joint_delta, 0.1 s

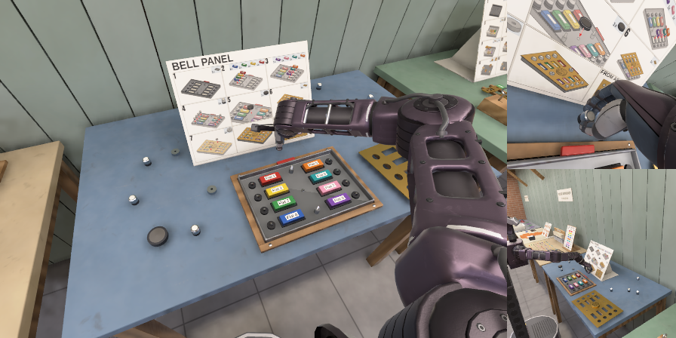R joints 86 50 -108 85 49 -58 83, 595 -300 55, 0 0 -100, 88 -48 0, 14, tips 13 25 104, 20 52 105, 5 52 105, -8 35 47, -18 35 43. Torso joints 693. Base. Camera 124 -31 561, 61 -24 -76, -36 -93 0

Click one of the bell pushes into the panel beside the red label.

R518525499606479480493486t501513496i499493498m500493497r500500500l500500500
